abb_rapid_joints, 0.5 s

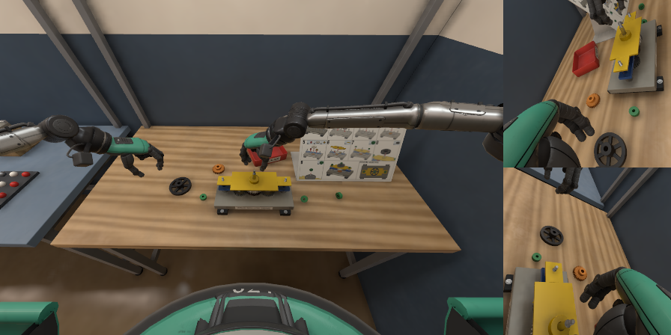R joints 97 38 -109 105 79 -38 18, 466 -10 199, 0 -1 -100, 58 82 -1, 42, tips 15 19 125, 24 76 126, 7 75 125, -10 41 66, -21 39 59. L joints 94 82 -106 103 111 -46 -42, 448 332 192, 0 1 -100, -63 77 1, 40, tips 15 -19 125, 24 -74 125, 6 -75 126, -10 -40 66, -21 -39 60. Torso joints 370. Base. Head 0 47. Camera 90 1 606, 66 0 -75, 0 -100 0
T_ROB_R: MoveAbsJ [97.1,37.9,-109.5,105.0,78.7,-38.0,18.4], vmax, fine, tool0;
T_ROB_R: g_MoveTo 41.8;
T_ROB_R: Set_thumb [14.8,18.5,124.6];
T_ROB_R: Set_index [23.6,75.8,125.8];
T_ROB_R: Set_middle [6.5,74.8,125.2];
T_ROB_R: Set_ring [-10.1,40.7,65.6];
T_ROB_R: Set_little [-21.5,38.8,59.4];
T_ROB_L: MoveAbsJ [93.6,82.2,-106.3,102.7,111.4,-45.9,-42.1], vmax, fine, tool0;
T_ROB_L: g_MoveTo 40.1;
T_ROB_L: Set_thumb [15.0,-19.2,124.6];
T_ROB_L: Set_index [23.5,-73.8,125.1];
T_ROB_L: Set_middle [6.4,-74.7,125.8];
T_ROB_L: Set_ring [-9.9,-40.3,65.9];
T_ROB_L: Set_little [-21.0,-38.7,59.8];
Set_torso [369.6];
Set_base [0.0,0.0,0.0];
Set_head [0.0,47.1];

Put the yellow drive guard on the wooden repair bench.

T_ROB_R: MoveAbsJ [94.7,37.1,-110.1,103.8,76.2,-36.2,18.9], vmax, fine, tool0;
T_ROB_R: Set_thumb [14.7,18.7,124.6];
T_ROB_R: Set_index [23.6,76.1,125.8];
T_ROB_R: Set_middle [6.0,75.5,125.2];
T_ROB_R: Set_ring [-10.1,40.7,65.7];
T_ROB_R: Set_little [-21.2,38.7,59.3];
T_ROB_L: MoveAbsJ [93.6,82.1,-106.3,102.6,111.4,-45.9,-42.1], vmax, fine, tool0;
T_ROB_L: g_MoveTo 40.3;
T_ROB_L: Set_thumb [14.7,-19.2,124.6];
T_ROB_L: Set_index [23.5,-73.9,125.1];
T_ROB_L: Set_middle [6.4,-73.9,125.8];
T_ROB_L: Set_ring [-9.9,-40.4,65.8];
T_ROB_L: Set_little [-20.7,-38.6,59.8];
Set_base [0.1,0.1,0.0];
Set_head [0.0,46.9];
